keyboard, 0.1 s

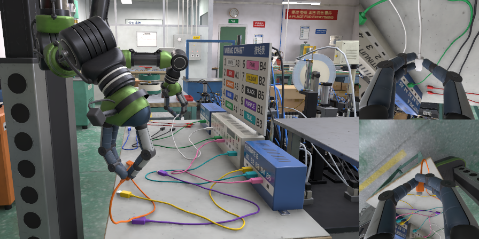R -94 210 519, -1 100 1, -93 -1 37, 1, tips 0 -10 143, 12 0 141, -12 16 147. L -4 265 1301, 27 96 -2, -87 26 41, 10, tips 0 14 144, 12 -14 146, -12 -13 146. Base. Camera 383, 0 22 98, 100 0 0

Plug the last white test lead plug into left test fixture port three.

R> x1 L> d10 f2 w26 i1 e7 j1 x10
